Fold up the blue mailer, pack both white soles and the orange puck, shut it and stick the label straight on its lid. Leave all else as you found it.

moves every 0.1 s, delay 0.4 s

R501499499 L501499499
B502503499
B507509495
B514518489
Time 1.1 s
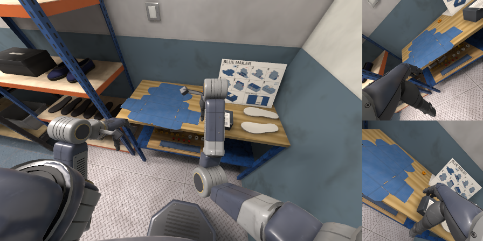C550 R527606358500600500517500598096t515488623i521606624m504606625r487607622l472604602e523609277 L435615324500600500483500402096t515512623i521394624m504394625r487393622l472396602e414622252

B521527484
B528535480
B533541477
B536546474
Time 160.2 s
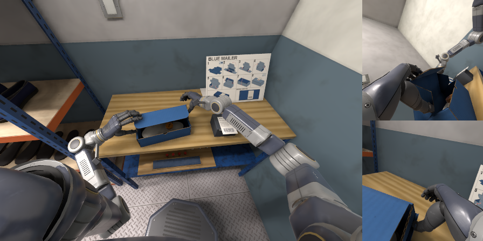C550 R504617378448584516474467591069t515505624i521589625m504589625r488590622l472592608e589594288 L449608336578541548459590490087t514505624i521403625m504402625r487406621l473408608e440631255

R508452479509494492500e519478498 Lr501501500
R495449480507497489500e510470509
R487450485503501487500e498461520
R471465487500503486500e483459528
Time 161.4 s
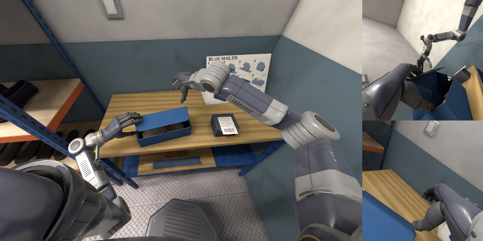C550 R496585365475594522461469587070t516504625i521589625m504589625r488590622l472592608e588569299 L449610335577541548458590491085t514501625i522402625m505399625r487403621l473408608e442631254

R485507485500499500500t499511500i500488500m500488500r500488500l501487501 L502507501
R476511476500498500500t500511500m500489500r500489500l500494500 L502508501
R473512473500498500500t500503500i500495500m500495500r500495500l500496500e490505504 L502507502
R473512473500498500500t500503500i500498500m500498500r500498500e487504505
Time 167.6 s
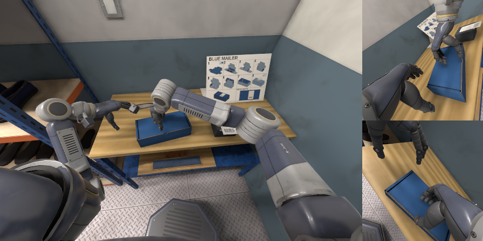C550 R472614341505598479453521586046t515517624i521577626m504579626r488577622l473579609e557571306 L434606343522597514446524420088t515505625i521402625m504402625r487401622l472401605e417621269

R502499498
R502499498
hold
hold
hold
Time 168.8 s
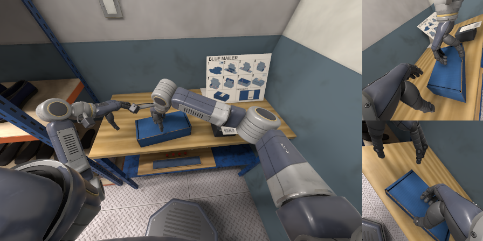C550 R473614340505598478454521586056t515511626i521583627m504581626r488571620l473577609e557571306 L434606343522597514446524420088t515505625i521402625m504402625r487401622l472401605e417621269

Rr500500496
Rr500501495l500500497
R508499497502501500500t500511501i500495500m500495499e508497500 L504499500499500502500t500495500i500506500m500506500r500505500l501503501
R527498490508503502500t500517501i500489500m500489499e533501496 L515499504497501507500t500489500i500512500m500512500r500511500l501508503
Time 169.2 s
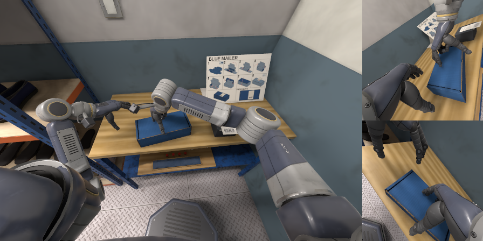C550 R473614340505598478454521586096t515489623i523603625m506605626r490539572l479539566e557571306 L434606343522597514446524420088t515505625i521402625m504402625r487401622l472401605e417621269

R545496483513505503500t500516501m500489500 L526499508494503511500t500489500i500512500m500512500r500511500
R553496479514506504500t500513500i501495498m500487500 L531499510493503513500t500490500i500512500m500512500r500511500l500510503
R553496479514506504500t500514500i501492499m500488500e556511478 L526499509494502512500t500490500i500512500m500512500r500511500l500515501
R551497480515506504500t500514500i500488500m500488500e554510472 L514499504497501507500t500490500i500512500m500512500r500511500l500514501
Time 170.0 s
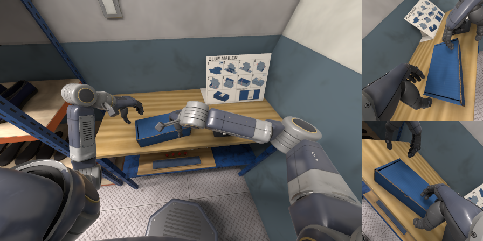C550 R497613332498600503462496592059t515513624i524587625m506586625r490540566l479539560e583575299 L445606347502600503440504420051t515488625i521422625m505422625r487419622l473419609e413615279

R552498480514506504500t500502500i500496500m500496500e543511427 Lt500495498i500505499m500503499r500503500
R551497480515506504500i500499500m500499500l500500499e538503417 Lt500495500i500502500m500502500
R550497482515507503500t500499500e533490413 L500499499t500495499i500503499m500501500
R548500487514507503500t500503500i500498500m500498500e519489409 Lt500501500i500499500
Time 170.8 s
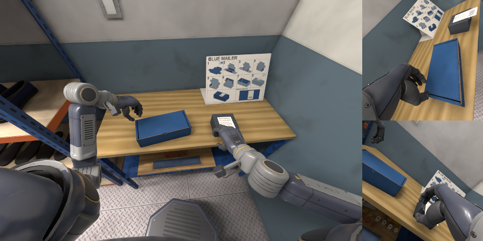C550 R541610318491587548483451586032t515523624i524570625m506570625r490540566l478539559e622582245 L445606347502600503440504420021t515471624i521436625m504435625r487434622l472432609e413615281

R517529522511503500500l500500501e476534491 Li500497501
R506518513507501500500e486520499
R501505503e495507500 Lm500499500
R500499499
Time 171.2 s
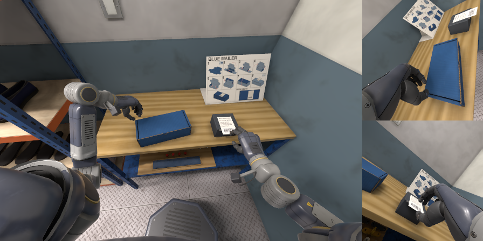C550 R560615322494574567494433574025t515527624i524568625m506568625r490540566l479539559e617588211 L446606347502600503440504420017t515469623i521438625m504436625r487434622l472432609e413615281

hold
hold
hold
R500499500
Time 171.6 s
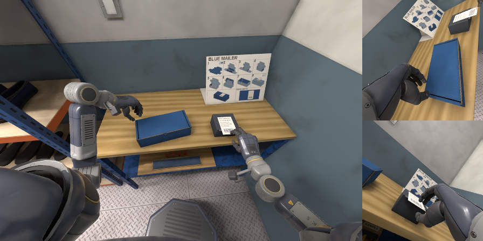C550 R562622327495568573495427568028t515525624i524568625m506569625r490540566l479539560e610598207 L446606347502600503440504420021t515471625i521435625m504435625r487434622l472432609e413615281

R500498500
hold
hold
hold
Re504496504
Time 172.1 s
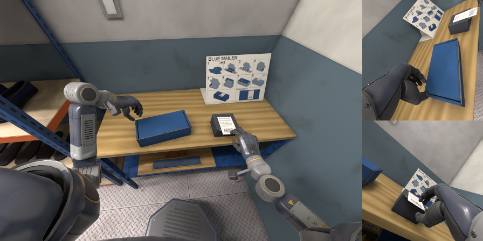C550 R562622328495568573495427568028t515525624i524568625m506569625r490540566l479539560e610598208 L446606347502600503440504420021t515471625i521435625m504435625r487434622l472432609e413615281

Re511490510
Re514486514
hold
hold
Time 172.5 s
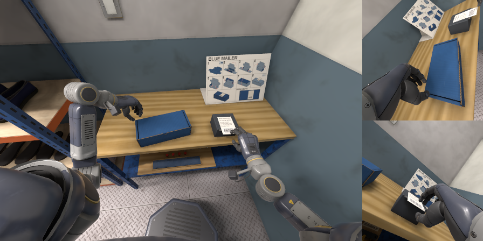C550 R562621328495568573495427568028t515525624i524568625m506569625r490540566l479539560e610598208 L446606347502600503440504420021t515471625i521435625m504435625r487434622l472432609e413615281

hold
R499503504e501503507
R499506509e500506512
R499506512e499507514
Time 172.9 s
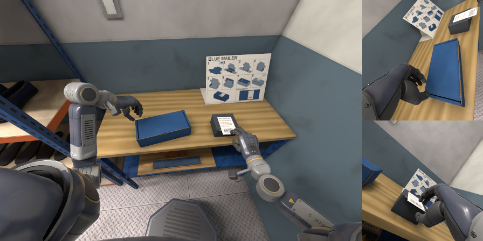C550 R562622328495568573495427568028t515525624i524568625m506569625r490540566l479539560e615593212 L445606347502600503440504420021t515471625i521435625m504435625r487434622l472432609e413615281

R499503513
R499501513
R499500512
R500500507
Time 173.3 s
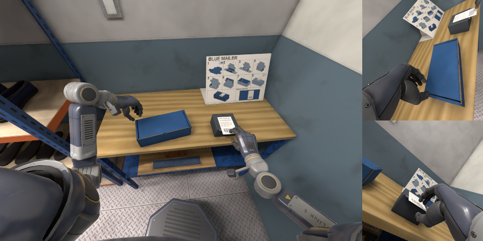C550 R562623331495568573495427568028t515525624i524568625m506569625r490540566l479539560e615595214 L446606347502600503440504420021t515471625i521435625m504435625r487434622l472432609e413615281

hold
R500500499500501501500
hold
R500499499500500500500
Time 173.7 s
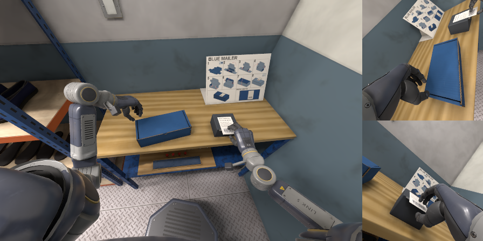C550 R562624336495568573495427568028t515525624i524568625m506569625r490540566l479539560e615597220 L446606347502600503440504420021t515471625i521435625m504435625r487434622l472432609e413615281

hold
Rt500504500i500497500m500497500
R499500499i500496500m500496500
Rt500504500i500496500m500496500
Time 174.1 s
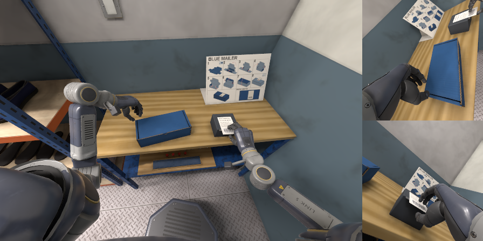C550 R562624337495568573496427568028t515525624i524568625m506569625r490540566l479539560e614597221 L446606347502600503440504420021t515471625i521435625m504435625r487434622l472432609e413615281

Rt500503500i500496500m500496500
Rt500503500i500496500m500496500
Rt500503500i500496500m500496500
Rt500503500i500496500m500496500
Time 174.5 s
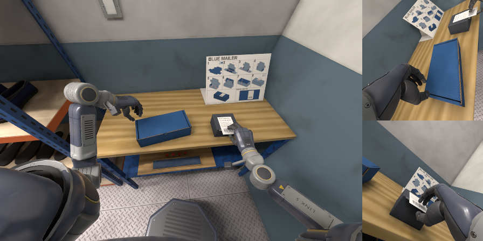C550 R561624337495568573496427568022t515528624i524565625m506565625r490540566l479539560e615597221 L446606347502600503440504420021t515471625i521435625m504435625r487434622l472432609e413615281

Rt500503500i500496500m500496500
Rt500503500i500495500m500495500
Rt500503500i500495500m500495500
Rt500504500i500495500m500501500
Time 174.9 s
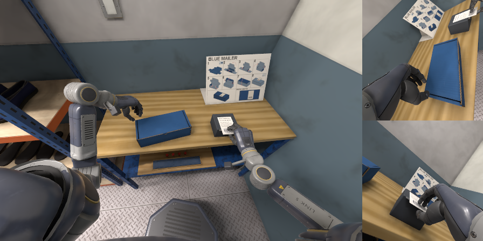C550 R561624337495568573496427568014t515532624i524561625m506561625r490540566l479539560e615597221 L445606347502600503440504420021t515471625i521435625m504435625r487434622l472432609e413615281

Rt499500500m500501499
Rt500504499i499498499m500497499r500500499l500500499
Rt501508497i499497498m500494498r500500497l500500498
Rt501510497i499496498l501500497
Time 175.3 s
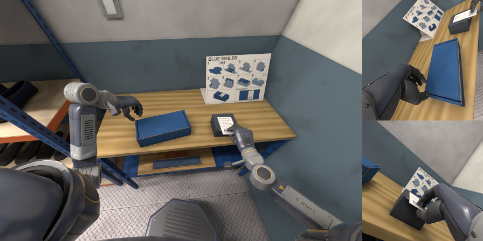C550 R561624337495568573496427568007t515534624i524556626m506557626r490540566l479539560e615597221 L446606347502600503440504420021t515471625i521435625m504435625r487434622l472432609e413615281

Rt501510497m500495498r500500497
Ri499495498m499493497r500500497l501501497
hold
Rr500500497l500500498
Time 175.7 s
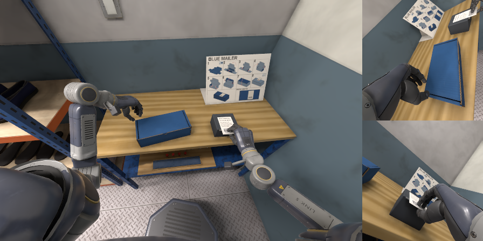C550 R561624337495568573496427568005t515535624i524555625m506557625r490540564l479539558e615597221 L446606347502600503440504420021t515471625i521435625m504435625r487434622l472432609e413615281

R500500499r500500497l500500498 L500500500500501500500
R501494499l500500498 L502501501500502500500
R500486500500500500500r500501497l500501498 L503501503500503500500
R500476500503500500500 L504502503500504500500
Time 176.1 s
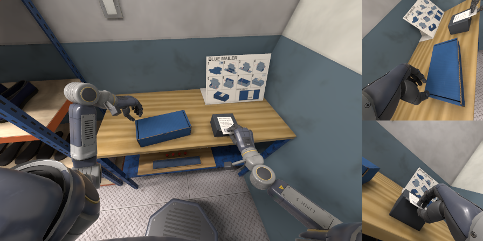C550 R561624337495568573496427568003t515537624i524554625m506557625r490540561l479540555e615597221 L446606347502600503440504420021t515471625i521435625m504435625r487434622l472432609e414615281

R499468499505499500500i499495499r499501498l500501499e506490503 L504502503500505500500
R491462498507499500500m500497499r499501499l500501499e506492508 L504502503500504501500
R481461499508499500500 L504502503499504501500
R469470501507498501500t500506498r500501499l500501499 L504502503499504500500
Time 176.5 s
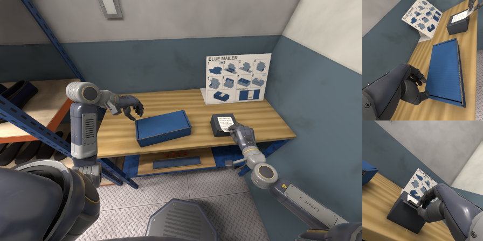C550 R561620337495568573496426568000t516540623i523553624m506553624r491541558l479540552e616596222 L446607348502600503437503422021t515471625i521435625m504435625r487434622l472432609e413615281

R459481503506497501500m500497499r500501499 L504503504500504500500
R452489503506496501500r500501499e482526535 L504503504500504500500
R448494503506496500500e476529536 L504502503500505500500
R447495504506496500500e470530535 L504502503500504500500
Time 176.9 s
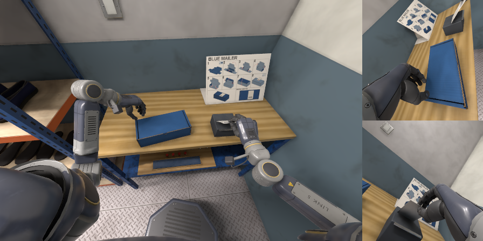C550 R556604337494560580495420560000t516540623i523551625m506552624r490542557l478541551e618593225 L448608350501600502432502427021t515471625i521435625m504435625r487434622l472432609e413614283

R447496504506496501500e466529532 L504502503500504501500
R448498504505496502500e462527528 L504502503500504501500
R448500506505496502500e459525525 L504502503500504500500
R448501507505497502500e457522523 L504502503500504500500
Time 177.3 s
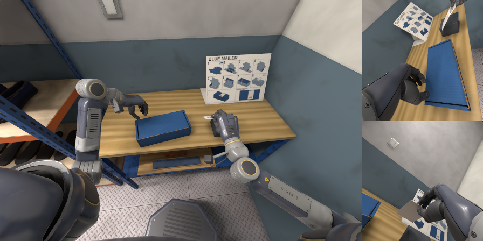C550 R534599339489553584493415552000t516540623i523551625m506552624r490543556l478542551e611604239 L450609352501600501427502432021t515471625i521435625m504435625r487434622l472432609e414613284

R447503507504497502500e456517522 L504502503500504500500
R448504507504497502500e459510523 L504502503500504500500
R448504507505497503500e463503527 L504502503500504500500
R448504508505496503500e465497532 L505502503500505501500
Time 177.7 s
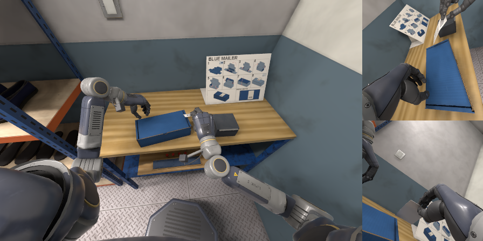C550 R511598342483546587492411546000t516540623i523551625m506552624r490543556l478542551e594616252 L452610354501600501423501436021t515471625i521435625m504435625r487434622l472432609e414612286

R452504507504496502500e468493532 L505502503500504501500
R471507503503498502500 L503501501500502500500
R491511498
R502515495
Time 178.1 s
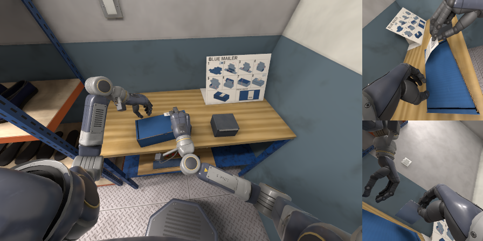C550 R487601346478541589493409540000t516540623i523551625m506552624r490543556l478542551e576621263 L454612356500600500419501441021t515471625i521435625m504435625r487434622l472432609e414611288

R504517492t499506498
R504521488498500499500
R505523485496500499500
R504522487494500498500
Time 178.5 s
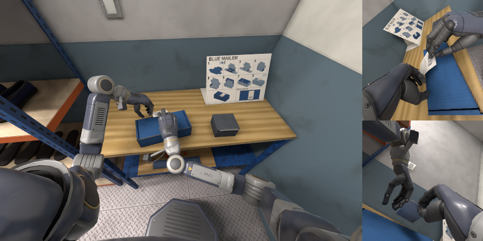C550 R476605347475537589494407537000t516540623i523551625m506552624r490543556l478542551e567620270 L455612356500600500417500444021t515471625i521435625m504435625r487434622l472432609e415610289

R503518491493500498500 L501499499
R502510495495500499500
hold
hold
